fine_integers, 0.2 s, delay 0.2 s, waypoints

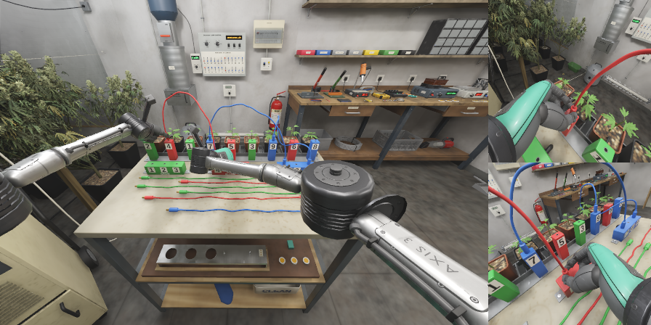R 700 108 74, 62 36 -69, 52 -85 2, 0, tips 15 36 124, 20 58 126, 7 45 62, -10 43 56, -22 42 51. L 801 346 133, 63 -38 -68, -51 -86 1, 1, tips 16 -36 123, 17 -59 125, 6 -45 63, -10 -43 56, -22 -42 51. Base. Head 0 28. Camera 146 0 451, 82 0 -58, 0 -100 0
70041,10778,7351,-26203,-7445,-11265,32,1547,3617,12396,1965,5812,12619,668,4485,6223,-992,4301,5583,-2180,4177,5083,80073,34583,13265,26009,-7056,11384,64,1620,-3606,12349,1666,-5874,12470,647,-4467,6258,-1018,-4301,5577,-2204,-4200,5058,0,0,0,-15,4917

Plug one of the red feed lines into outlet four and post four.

70220,10680,7143,-26234,-7437,-11236,0,1822,6395,11204,2144,2895,11222,665,4490,6220,-1004,4327,5566,-2144,4177,5082,80179,34565,12977,26121,-7132,11364,0,1820,-6006,11349,2066,-3474,11370,643,-4478,6266,-1019,-4300,5502,-2164,-4199,5050,-7,-80,-8,-10,4917
